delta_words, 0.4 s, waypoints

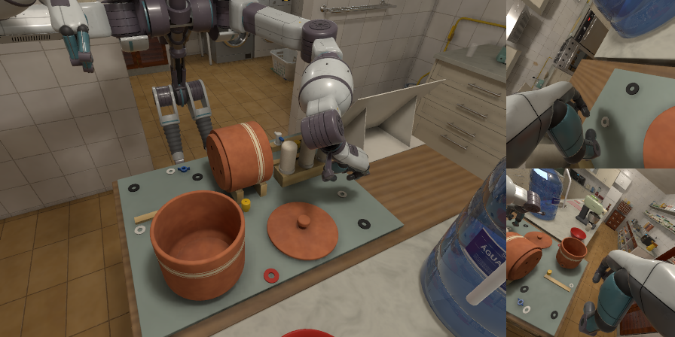R -393 256 675, 0 100 -1, 43 -1 -90, 29, tips 24 24 133, 25 92 135, 9 54 93. L 277 564 631, -5 94 34, -99 -1 -13, 17, tips 24 -32 133, 25 -85 135, 9 -54 93. Base. Camera 656, 1 64 77, 100 -2 0

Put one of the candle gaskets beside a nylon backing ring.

R right 0 close 1t500500500i500499500m500500500 L right 3 down 2 near 3 tipaway 0 open 10t500507500i499493500m500500500 B500500500
